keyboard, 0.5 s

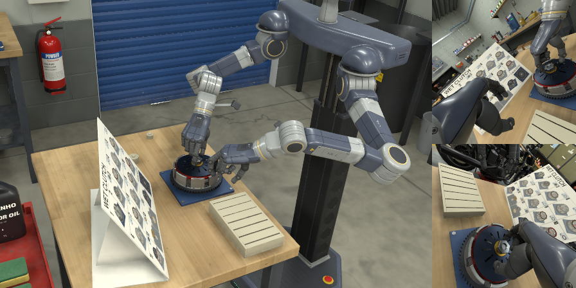R -9 849 1290, 1 100 0, -35 0 -94, 30, tips 15 18 124, 15 82 126, 7 44 74, -10 40 66, -21 39 60. L 67 779 1095, -30 95 6, 94 31 -18, 45, tips 15 -17 124, 24 -77 126, 6 -77 125, -10 -40 66, -22 -39 59. Base. Camera 950, 3 53 85, 100 -5 0

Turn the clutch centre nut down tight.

R> a1 x4 index 0 -8 -1 B 0 0 -0.1
